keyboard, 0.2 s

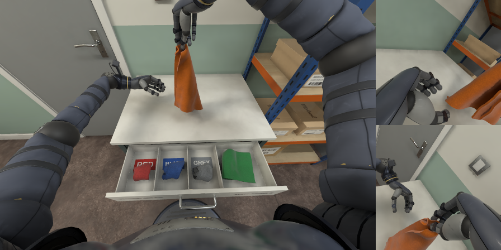R -17 159 457, -7 99 13, -51 -15 85, 0, tips 18 42 125, 23 57 127, 5 52 126, -12 47 122, -27 49 109. L -140 386 522, 83 40 -40, -44 0 -90, 41, tips 15 -19 125, 21 -75 125, 4 -75 125, -12 -76 121, -28 -78 109. Base. Head -5 52. Camera 1310, 0 79 62, 100 0 0

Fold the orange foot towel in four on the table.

R> s5 q1 L> a1
